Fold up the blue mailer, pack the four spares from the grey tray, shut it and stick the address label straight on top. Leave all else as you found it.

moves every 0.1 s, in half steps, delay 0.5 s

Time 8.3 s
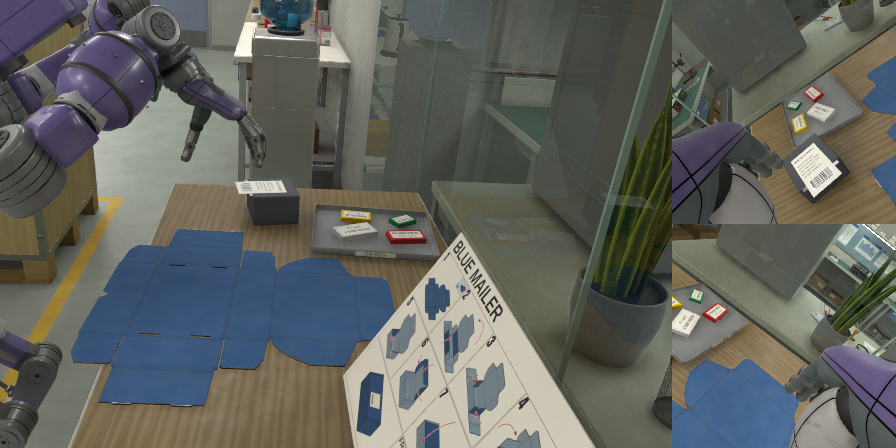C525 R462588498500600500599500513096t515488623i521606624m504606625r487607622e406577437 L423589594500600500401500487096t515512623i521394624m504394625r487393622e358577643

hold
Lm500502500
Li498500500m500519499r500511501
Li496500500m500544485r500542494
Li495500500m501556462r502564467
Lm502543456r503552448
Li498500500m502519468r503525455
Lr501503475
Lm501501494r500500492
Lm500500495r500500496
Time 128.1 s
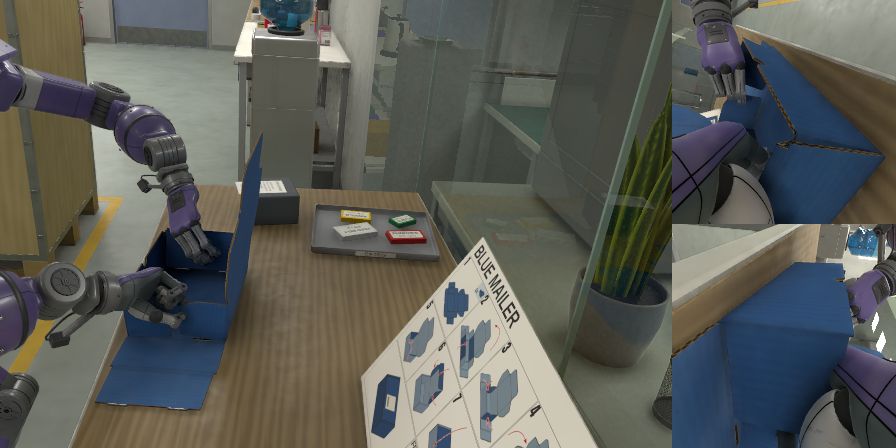C525 R454648466588548501501497600000t517540607i519554609m507545563r490543556e368610384 L450650524557582506497495600028t512475623i520433624m504432625r488435622e378600602

L501506516478514502500t504466487i500520494m500511496r500499499
L501504512480514502500t504471489m501511496r500505498
L502500508t503481493i500516495r501508497
L500498500506496500500e509484502
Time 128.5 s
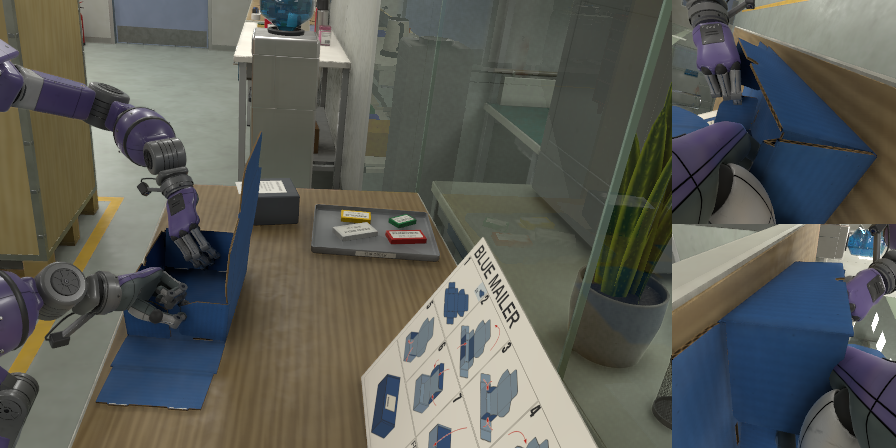C525 R454648466588548501501497600000t517540607i519554609m507545563r490543556e368610384 L449651524557582502499498600029t515476624i520430625m504434625r488439622e377600602

L499500498521486500500t504480493i499517495m500512496
L501500502504496501500t504477491i499519494m500512495e502496499
L502500508478514502500e480526502
L503500510471516500500t504474489i499519493m500513495r500506498
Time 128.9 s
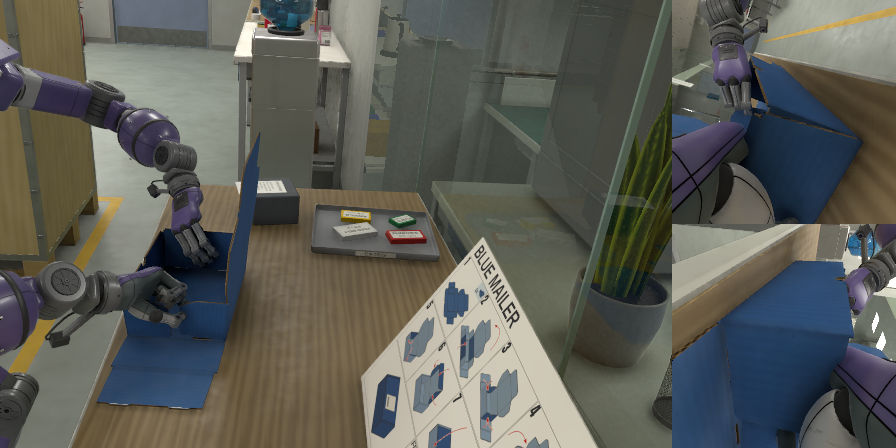C525 R453648466588548501501497600000t517540607i519554609m507545563r490543556e368610384 L449652527555582485509512599015t514465622i521433625m504435625r487438621e373600605

Lt505476490
hold
hold
L502498501m501513494r501508497
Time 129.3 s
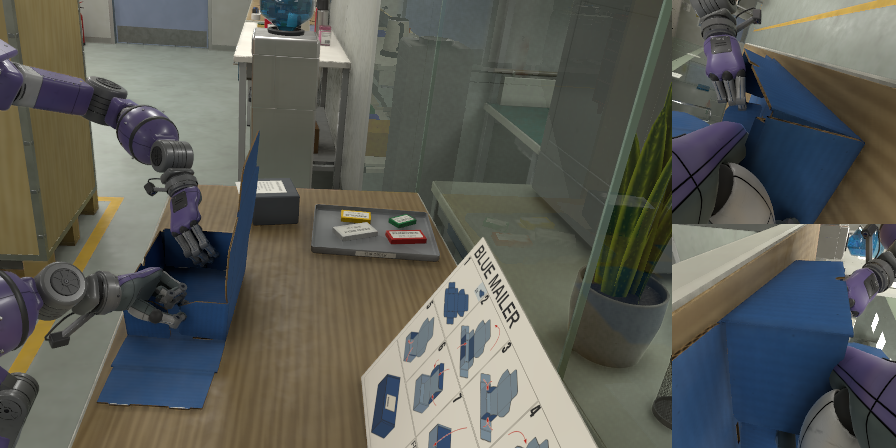C525 R453648466588548501501496600000t517540607i519554609m507545563r490543556e368610384 L449652527554583487508510599013t514464622i522436625m504437625r488439621e374599605

hold
L501500498510492499500
L500500494527482499500
L501498496516490498500
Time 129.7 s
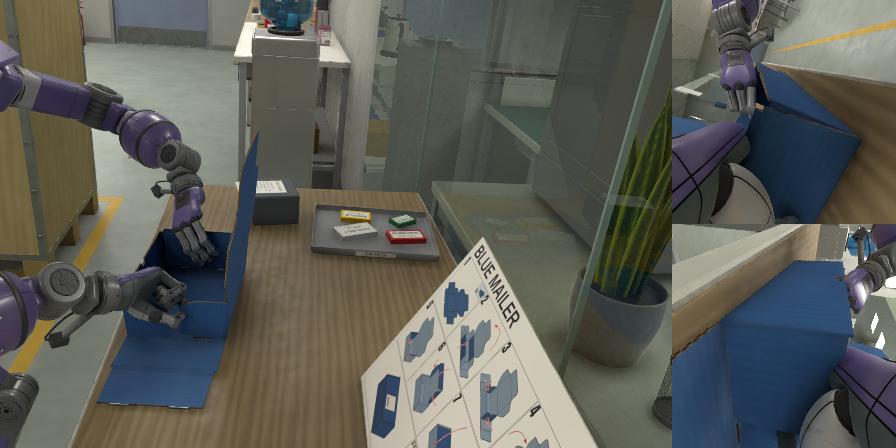C525 R453648466588547501501496600000t517540607i519554609m507545563r490543556e368611384 L449652527554582481511516598011t514464622i522436625m504438626r488439621e372601605

L501500502487508499500e486516502
L502500506479512500500
L500500500502496499500e497510497
L503498495518486499500e511494495
L501498498500498500500
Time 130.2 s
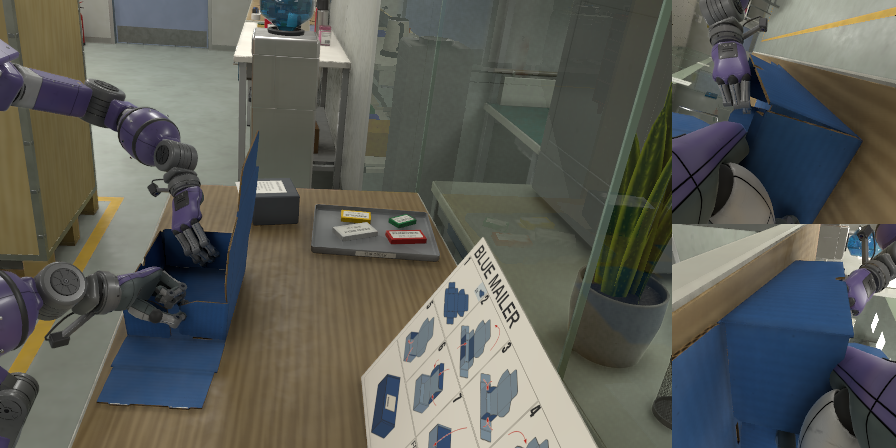C525 R453648466588548501501496600000t517540607i519554609m507545563r490543556e368611384 L449652527555583492505506600010t514463622i522438625m504439625r488440621e374599605

L501500504475514501500e480522504
L502500506475514499500t506477491m500511494r500506498
hold
R501516498
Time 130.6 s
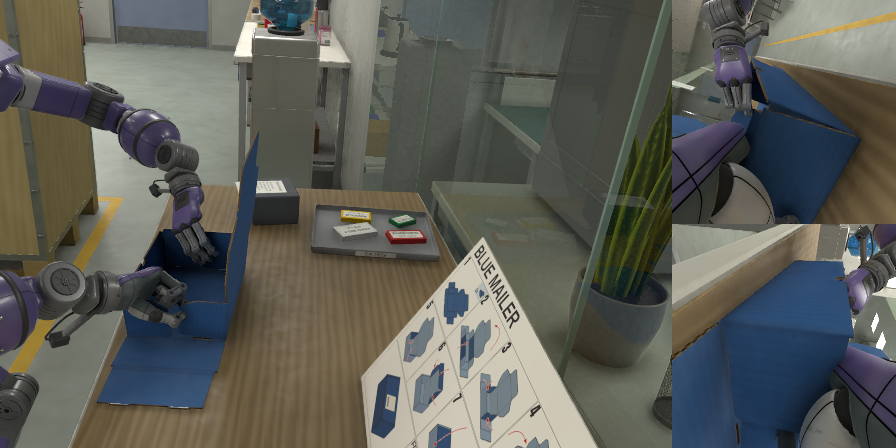C525 R453648466588548501501497600000t517540607i519554609m507545563r490543556e368610384 L449652527555583492506506600009t514463622i522438625m504439625r488441621e374600604

hold
Lt507478491m501512494r501508497
L500500500499500496500t506481493i498514494m501511494
L499506498510492491500t506486495i498511495m501510494r500507497e500484506
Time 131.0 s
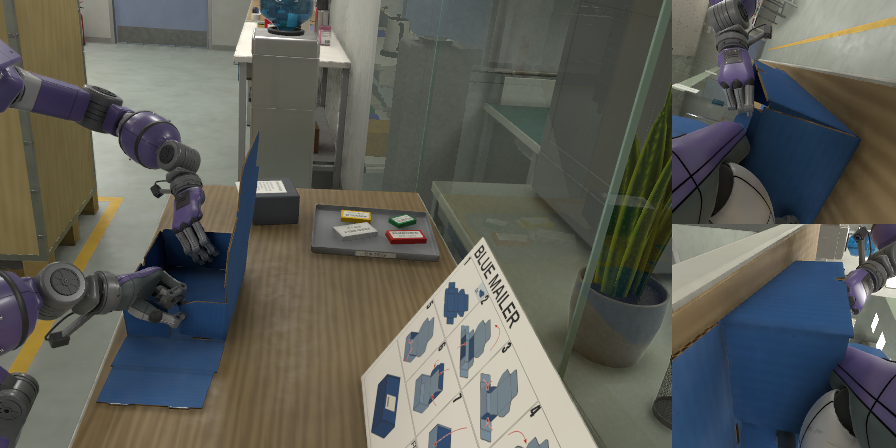C525 R453648466588548501501496600000t517540606i519554609m507545563r490543556e368611384 L449652527554582481511515598008t514463622i522439624m504440625r488441621e372603605

L497512497520484484500t505489497i498509496m500509495
L496516495523482477500t505493498i499507497m500508496r500506498
L495518495517484472500t505494499i500505498m500507496
L495522497513486473500t505494499i500504499m500506497
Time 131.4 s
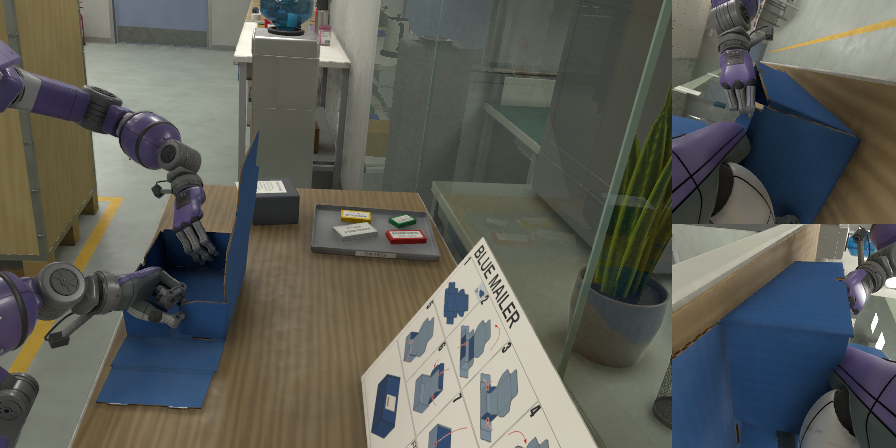C525 R453648466588547501501496600000t517540606i519554609m507545563r490543556e368611384 L449652527554582481511515598008t515463622i522439624m504440625r488441621e372603605

L498526499511488480500i500503499
L498530499511490488500t501489497i500504500m500503500r500501500
L498532499512488492500
L498532499510488493500
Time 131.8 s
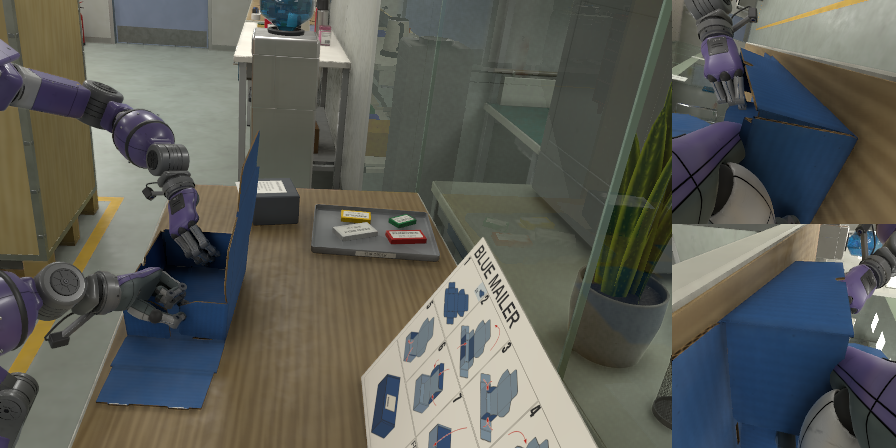C525 R453648466588548501501496600000t517540606i519554609m507545563r490543556e368610384 L449653527562578496503503600008t515463622i520440624m505440624r487441621e372601605

L498530501498502494500r500501500
L499528502492510494500
L500530500501500496500t503490497
L500530500509492493500r500501500
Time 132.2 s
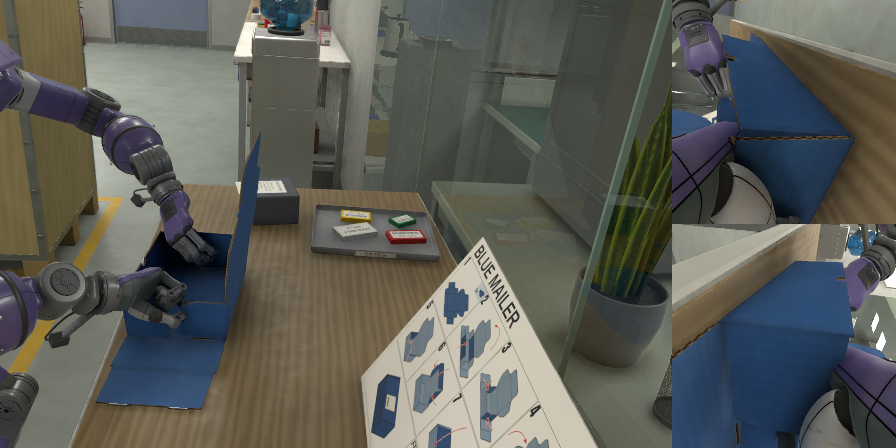C525 R453648466588548501501497600000t517540606i519554609m507545563r490543556e368610384 L449653527570571507495495600006t516464623i520443623m504443623r488444621e371605604

L499530502498502494500
L499528502492510494500
L501524502498504494500r500502499
L501520504504498493500
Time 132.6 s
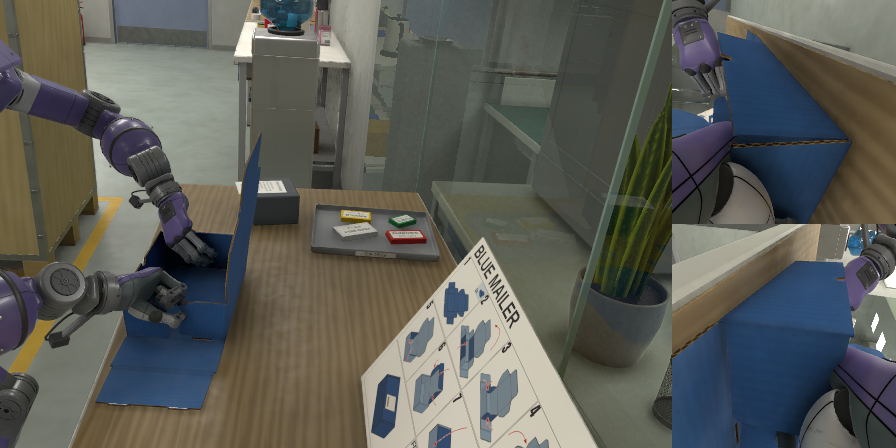C525 R453648466588547501501497600000t517540607i519554609m507545563r490543556e368610384 L449653526570571507495495600006t513465623i521444624m505444624r488444621e371606604

L501518502502498491500
hold
hold
Rt502514491i503486490 L501520502
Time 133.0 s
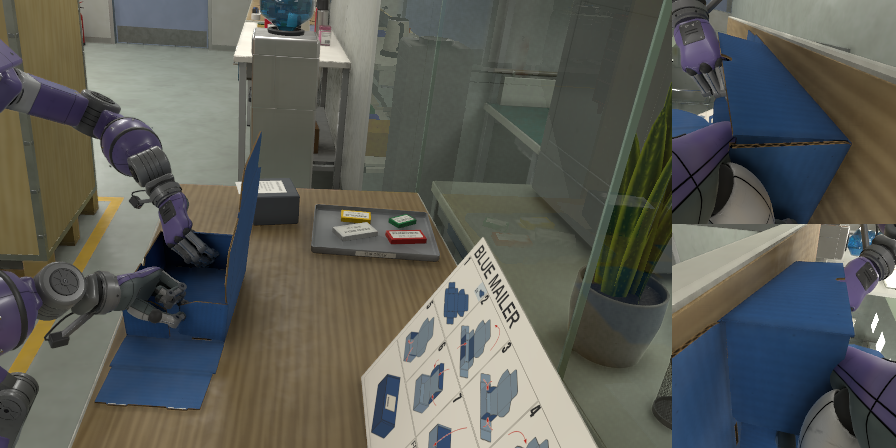C525 R453648466588547501501497600000t517540607i519554609m507545563r490543556e368611384 L449653526569572507495495600007t512466623i521444624m505444624r488444621e371606604

Rt501506496i501493496
Rt500499500i500500501
Ri500501500
Rt500498500i500502500 L501520502500500494500
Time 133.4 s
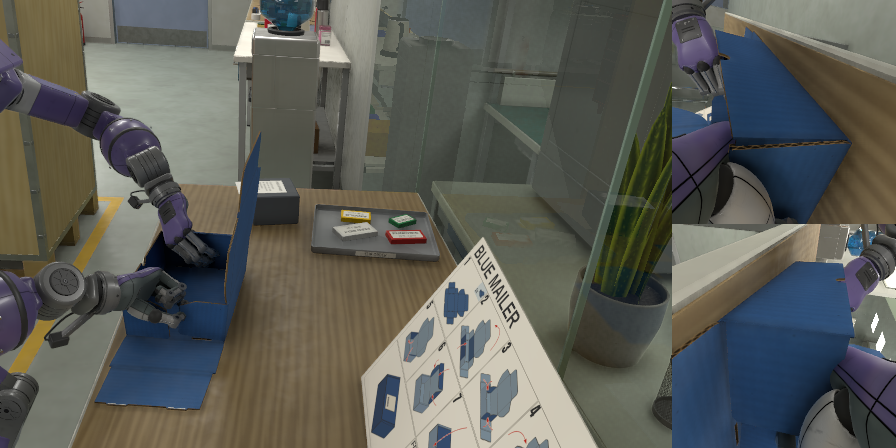C525 R453648466588547501501497600000t517540606i519554609m507545563r490543556e368611384 L449653527570571510493493600006t513465623i521444624m505443624r487444621e370607603

Rt500498500i500503500
Rt500496500i499504500
Rt500491500i499509499m500499505r500498504
Rt499486500i498513499m500498507r500499505
Rt499484500i498516499m500499508r500499505
Rt498487501i498514499m499500506r500499506
Rt498491500m499500505
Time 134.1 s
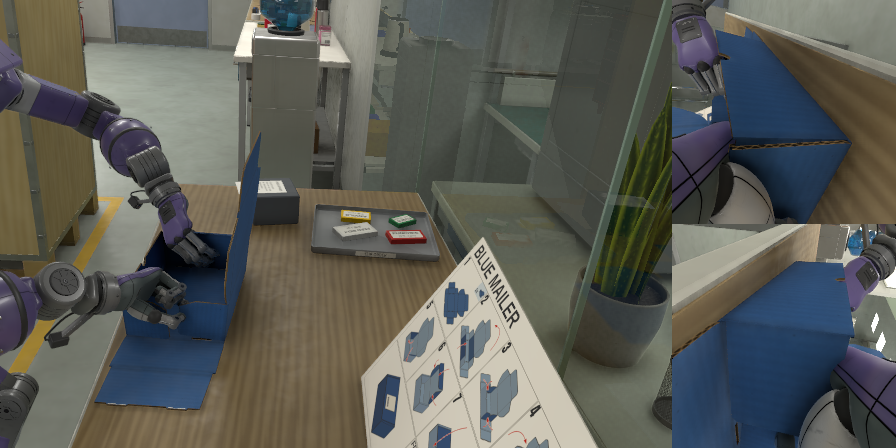C525 R453648466588547501501497600000t517538607i519556609m507545563r490543556e368610384 L449653527570571510493493600006t513465623i521444624m505443624r487444621e371607603

Rr500499504
Rt500498500
hold
Rt501500500
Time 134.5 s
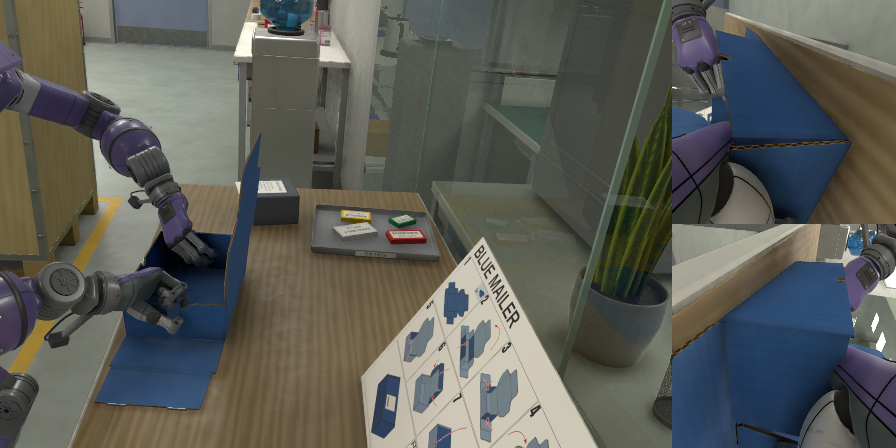C525 R453648466588547501501497600017t517525607i517569608m507543569r490542561e368610384 L449653527570571510493493600006t513465623i521444624m505443624r487444621e370607603

hold
R504494501501502502500
R504468499500502515500
R509440493501502527500
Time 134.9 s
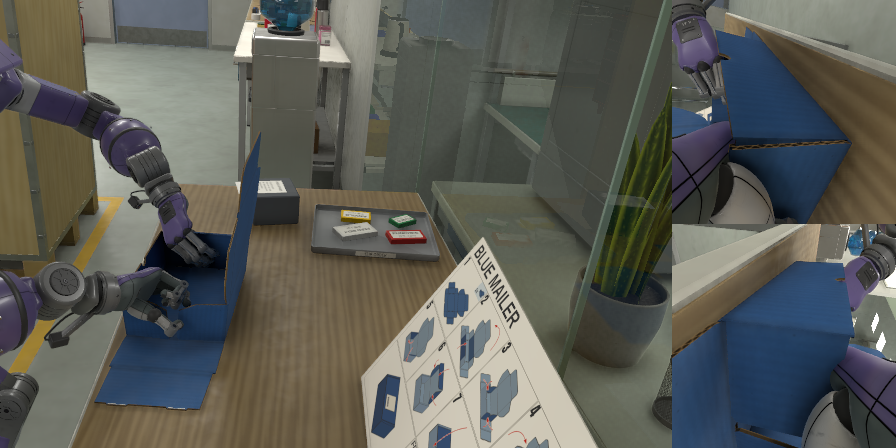C525 R453648466588547501501497600030t515516607i516578607m506543574r490540566e368610384 L449653527570571510493493600006t513465623i521444624m505443624r487444621e370607603

R507434481505502538500
R505448457509506547500
R502476433514508550500
R502494410518512555500
R503506401520516557500e477480484
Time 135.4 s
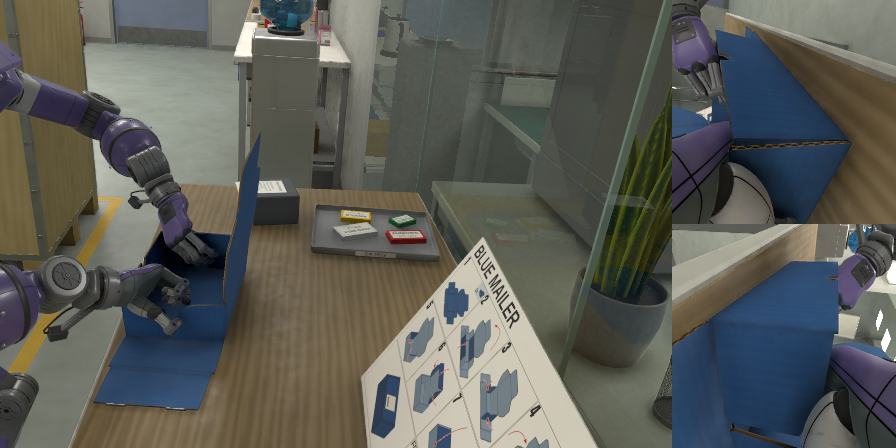C525 R453646466585553500502497600030t516516607i516578607m506543574r490540566e370607383 L449653527570571510493493600006t513464623i521444624m505443624r487444621e370607603

R501520402521516559500e483498490
R499538409518512557500
R502558420513508554500
R503582437506504550500
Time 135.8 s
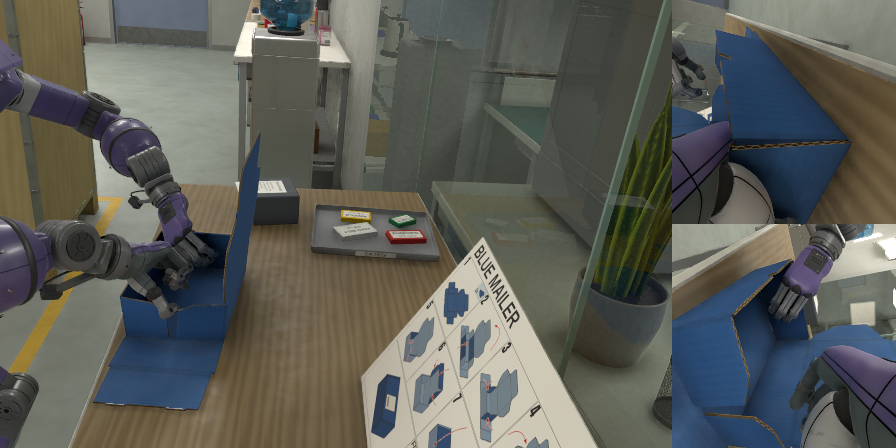C525 R453637458565576501507493599030t516516607i516578607m506543574r490540566e374589378 L449653527570571509493493600006t513464623i521443624m505443624r487444621e370607603

R503586458503502539500
R502574479500500523500
R503550497499500511500
R503530510
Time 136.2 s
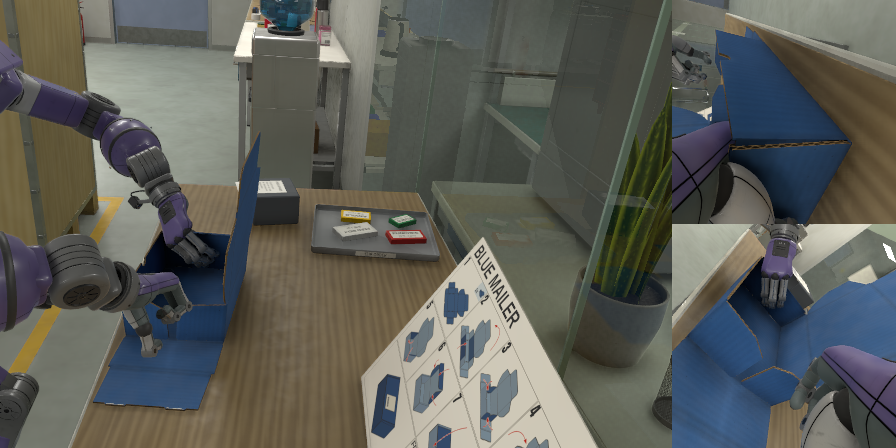C525 R452641439532595507521485597030t516516607i516578607m506543574r490540566e371587376 L449653527570571509493493600006t513464623i521443624m505443624r487444621e371607604

R503514518
R501506518
R500506515
R501506512
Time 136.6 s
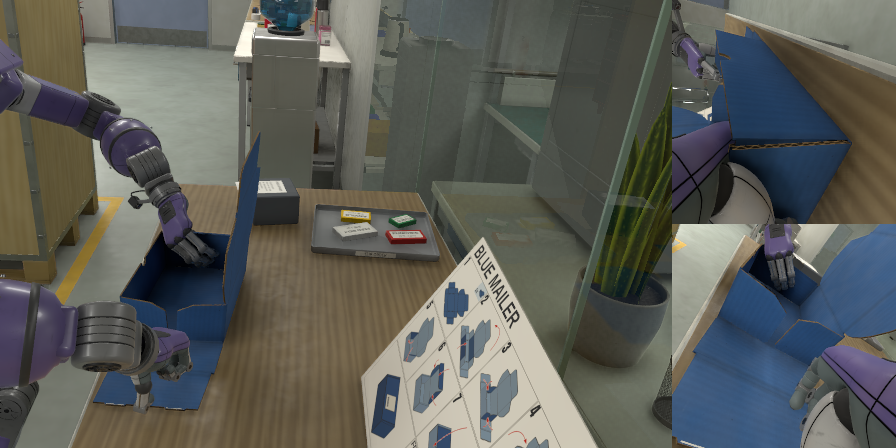C525 R451658429504599511526488596030t516516607i516578607m506543574r490540566e378595382 L449653527570571509493493600006t513464623i521443624m505443624r487444621e370607604

R501506510
Rt501502499
hold
R502506506t502503499
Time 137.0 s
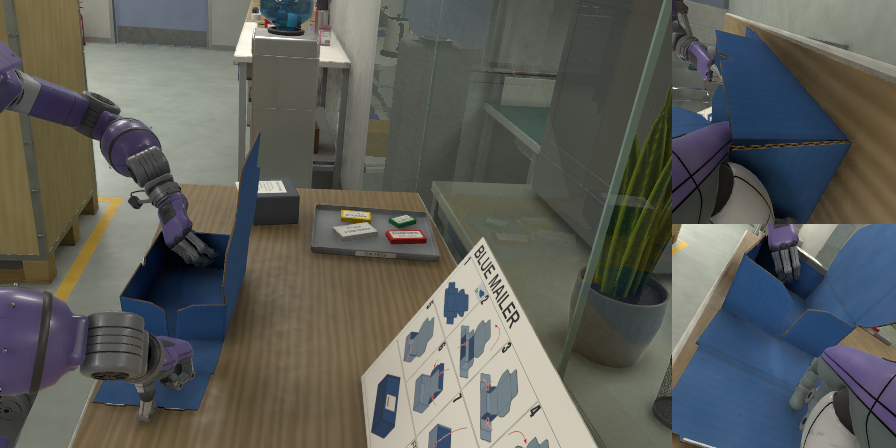C525 R451660431504599510527490596030t515515607i516578607m506543574r490540566e379595383 L449653527570571509494493600006t513464623i521443624m505443624r487444621e371607603

R500504500
R499498490t502503499
R500488477
R500458479e492474488
R500422494t499499500
R498412530502498499500
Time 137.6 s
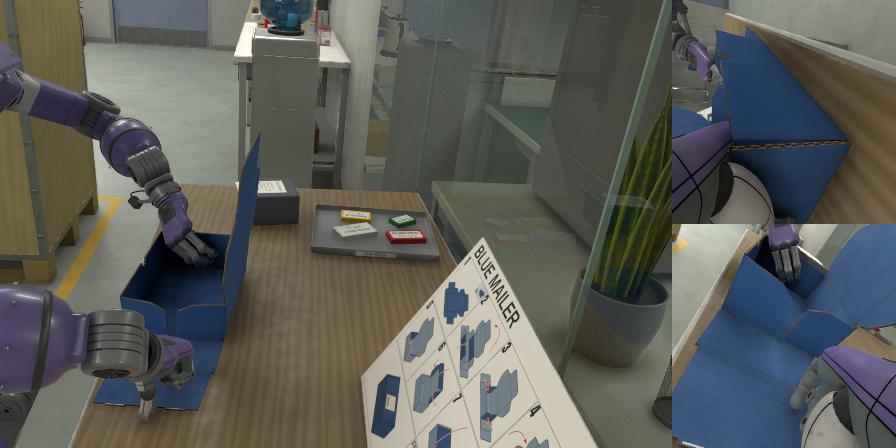C525 R451660431504599509527490596031t515515607i516578607m506543574r490540566e379595383 L449653527570571509493493600006t513464623i521443624m505443624r487444621e371607604

R493428564504496501500
R489444593506492500500
R488454603506492498500t500499500e524488512
R489458601506492498500
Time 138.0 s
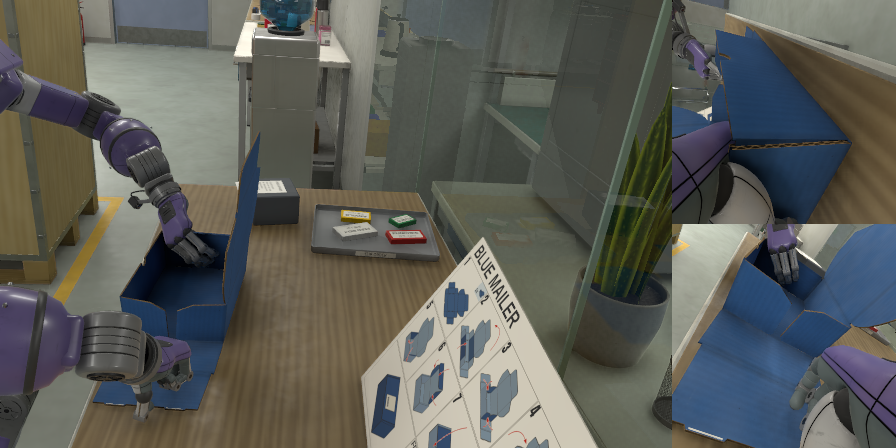C525 R451656428503599510527489596028t517518606i516578607m506543574r490540566e378593381 L449653527570571509493493600006t513464623i521443624m505443624r487443621e370607604

R491466586506494498500
R493476564506496500500
R495486541
R498492523502498499500
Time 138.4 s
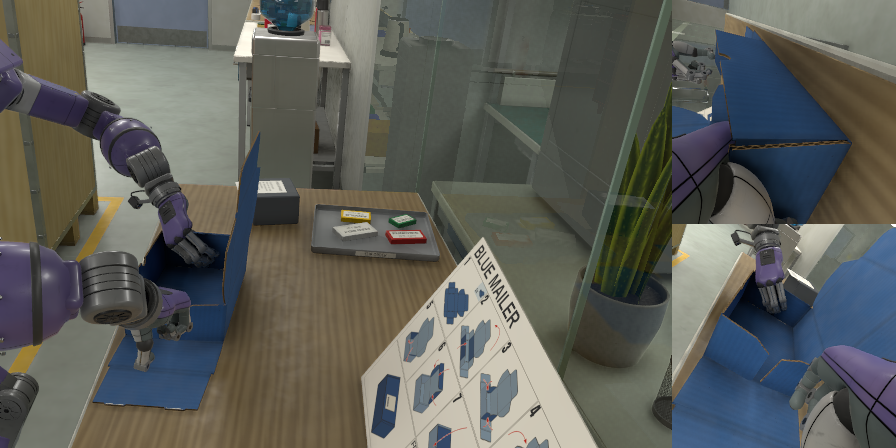C525 R449640442503599513523486596029t516517607i516578607m506543574r490540566e380588381 L449653527570571509494493600006t513464623i521443624m505443624r487443621e370607603

hold
hold
hold
hold
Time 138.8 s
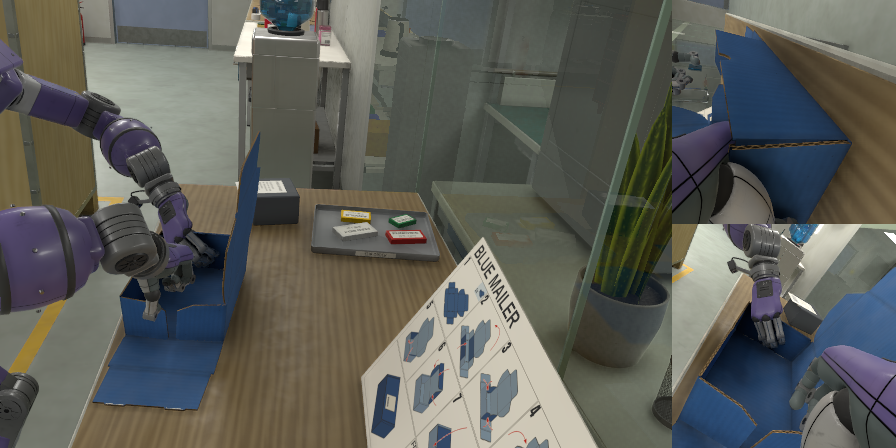C525 R447633458504599517519483597029t516516607i516578607m506543574r490540566e384587384 L449653527570571509494493600006t513464623i521443624m505443624r487443621e370607603

hold
hold
hold
R501506483498502501500
R504512462496504501500
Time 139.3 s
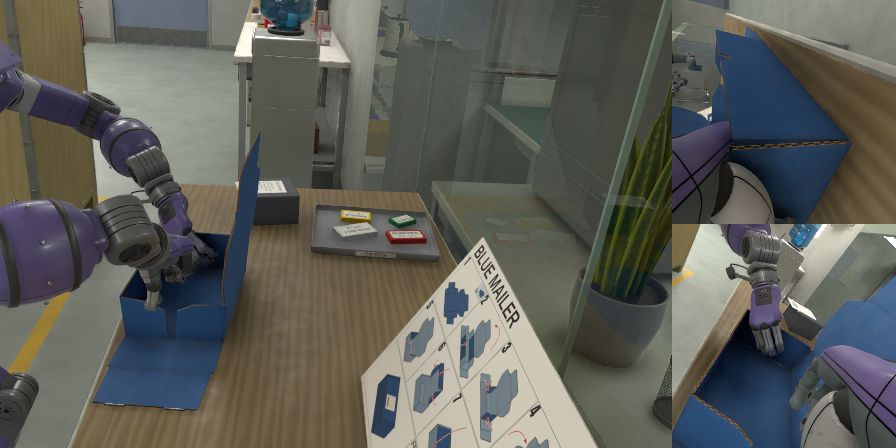C525 R446633460504598517519483597029t516516607i516578607m506543574r490540566e384587384 L449653527570571509494493600006t513464623i521443624m505443624r487443621e370607603

R507522429494508502500
R509532408494510502500
R510546395492510502500
R510556402492510502500e477500486
R509576423
R509588443
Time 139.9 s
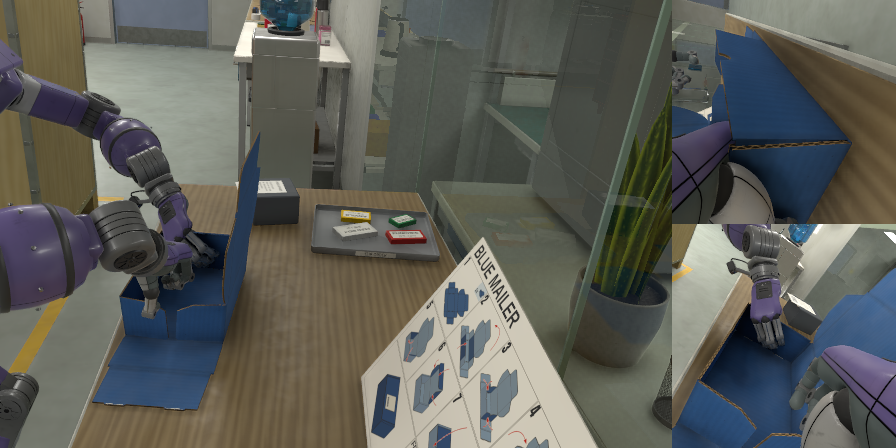C525 R447634455504599515521484597029t516516607i516578607m506543574r490540566e383587383 L449653527570571509494493600006t513464623i521443624m505443624r487443621e371607603

R506584469
R505564488
R504542505
R502520516
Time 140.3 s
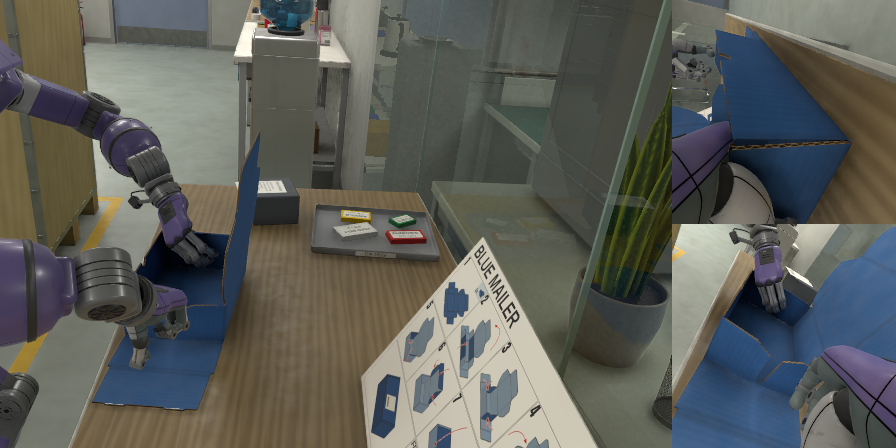C525 R449646432504599510528489595029t516516607i516578607m506543574r490540566e376588379 L449653527570571509494493600006t513464623i521443624m505443624r487443621e370607603

R501508518
R501504518
R502504514
hold
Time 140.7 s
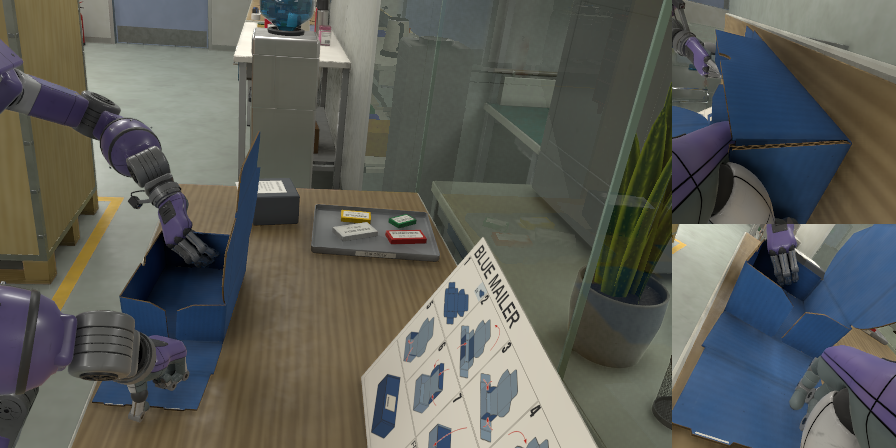C525 R450659429503599510528489595029t516516607i516578607m506543574r490540566e377593381 L449653527570571509494493600006t513464623i521443624m505443624r487443621e370607604

hold
R500498506516500498500
R499490504531500493500t500502499
R499484502537500490500
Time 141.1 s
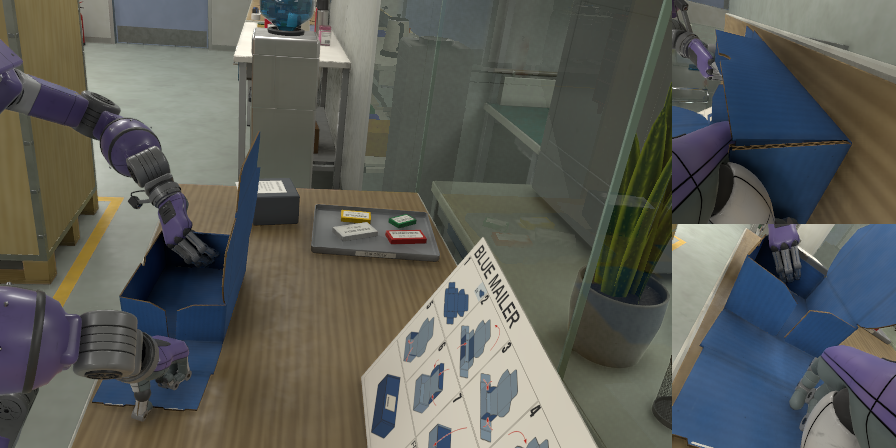C525 R450660431504599510528490595030t516515607i516578607m506543574r490540566e377595382 L449653527570571509494493600006t513464623i521443624m505443624r487443621e371607603

R499482504535500490500t501503499 Lr500501500
R500478506527500492500e491506496
R500476508519500495500t502503499
R502470514512500497500t502504499 Lr500502499
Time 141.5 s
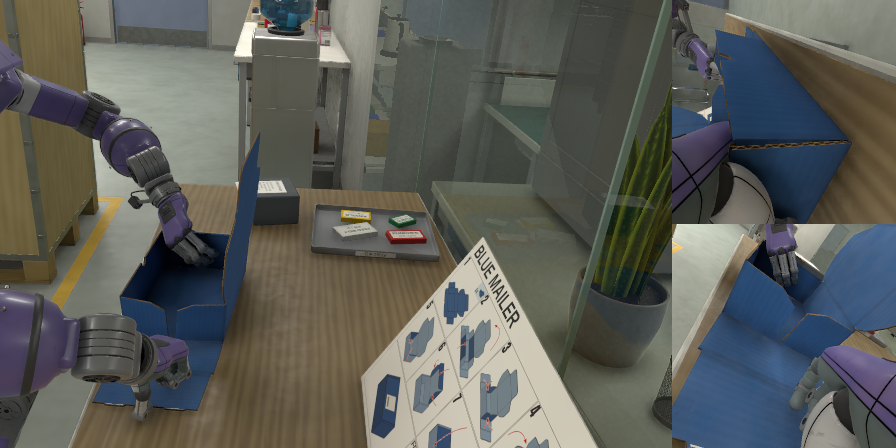C525 R450659431506598519528480594031t515514607i516578607m506543574r490540566e376596381 L449653527570571509494493600006t513464623i521443624m505443624r487443621e370607604

R500468521t502502499i500498500
R500464529t501504499i500497499
R499464534t502505499i501496499m500500498r500500498
R500468544m501500497r500500497
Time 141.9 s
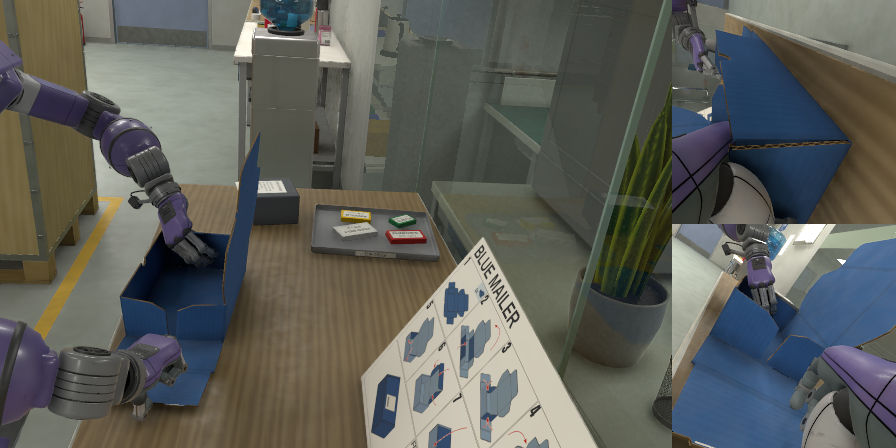C525 R450655431511593536526463589031t515515607i516578607m506543574r490540566e373598380 L449653527570571510493493600006t513464623i521443624m505443624r487443622e370607604

R500474552502498501500t502504500
R499484563504496501500t502506499i500497500m500500497r500500498
R499498569506492500500t502506499i500496500r500501498
R499512569508492500500t502505500i500496500m500500498r500501498
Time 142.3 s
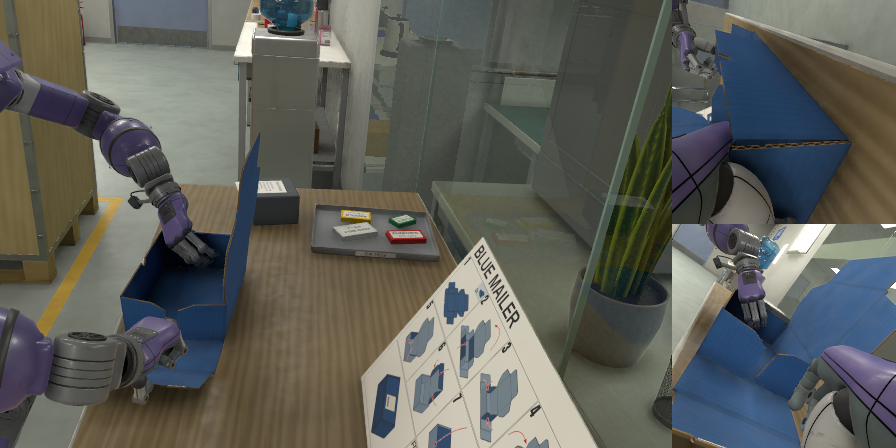C525 R450647434513592538526460588029t514515607i516575607m506543574r490540566e372595379 L449653527570571510493493600006t513464623i521443624m505443624r487444621e370607603

R499520563510492499500t502503500i501496499m500500498r500501498e519520517
R498524552510492499500t501501501i501494499m500500498r500500498
R502512543508492498500t501502500i500497500
R501510527500492500500r500499500
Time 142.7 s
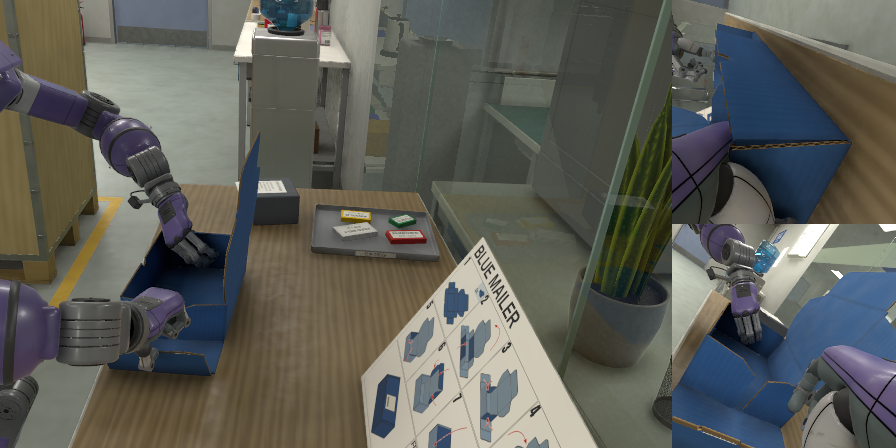C525 R450641442512591539525459588022t515521605i517572606m506544570r490541563e373594379 L449653527570571510493493600006t513464623i521443624m505443624r487444621e370607603

R500506506492492500500t501502501i500499501m500500501r500500501
R498500486484492502500t500503500i500498500
R498496471476492505500t501504500i501497500
R499496467470492504500
